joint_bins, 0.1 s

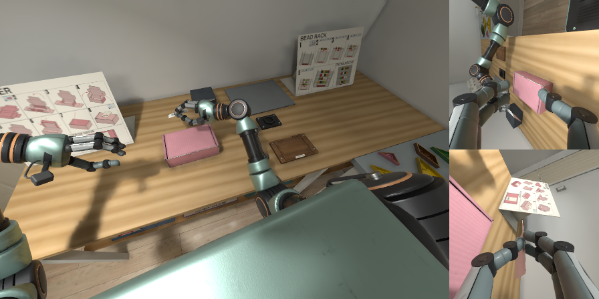R joints 17 -2 104 58 -71 -34, 606 -38 170, 53 81 -23, 34 4 94, 0, tips 0 -7 145, 12 6 147, -12 6 146. L joints 28 31 118 95 -107 -40, 435 159 232, -2 -78 -62, 1 62 -79, 42, tips 0 30 145, 12 -29 146, -12 -29 146. Torso joints 632. Base. Head -22 55. Camera 120 -26 583, 53 -21 -82, -37 -93 0

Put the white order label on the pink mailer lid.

127 127 129 127 128 129 0 128 128 128 128 128 128 128 128 128 128 127 128 128 128 128 85 128 128 128 128 128 128 128 128 128 128 128 128 128 128 128
